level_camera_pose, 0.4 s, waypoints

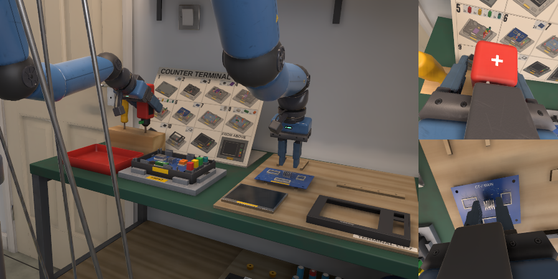R 227 294 957, 9 98 19, 90 0 -43, 27. L -185 201 1183, 38 58 72, 88 0 -47, 70. Base. Camera 357, 1 25 97, 100 -4 0
R557574489509598519590500457027 L454550546538558572588500453070 B500500500

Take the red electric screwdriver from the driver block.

L454550546540558571587500451030
